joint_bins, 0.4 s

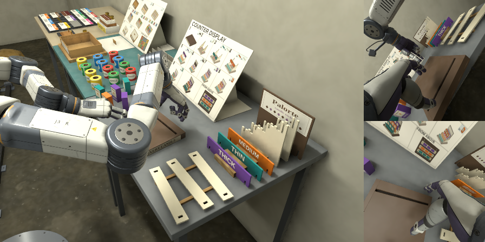R joints 63 55 -58 94 59 -90 62, 579 -341 79, -25 17 -95, 83 -47 -30, 96, tips 15 -12 123, 24 106 124, 7 106 126, -10 40 66, -21 39 60. L joints 64 -3 -92 106 6 -77 60, 431 -227 71, 44 -12 -89, -60 70 -39, 76, tips 15 -1 124, 24 -92 125, 6 -92 125, -10 -40 66, -21 -39 59. Torso joints 651. Base. Camera -48 -876 664, 65 48 -59, 60 -80 0

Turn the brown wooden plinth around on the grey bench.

127 123 126 122 124 130 128 255 128 128 128 128 128 128 128 128 128 128 128 128 128 128 128 128 129 128 129 128 128 128 202 128 128 128 128 128 128 128 128 128 128 128 128 128 128 128 128 128 128 128
